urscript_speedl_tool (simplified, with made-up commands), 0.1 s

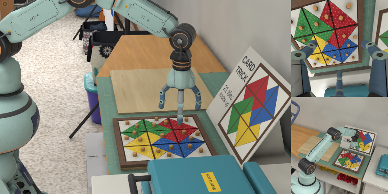R 125 713 1435, 1 100 0, 84 -1 -55, 123, tips 0 -70 148, 60 35 148, -60 34 148. Base. Camera 842, 1 42 91, 100 -2 0

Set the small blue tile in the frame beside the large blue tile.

speedl(in_tool([-0.027, -0.083, -0.109, 0.00, 0.00, 0.00]), a=5)
rq_move(0)
set_thumb([0.000, 0.000, 0.000])
set_index([0.000, 0.000, 0.000])
set_middle([0.000, 0.000, 0.000])
set_base([0.000, 0.000, 0.00])
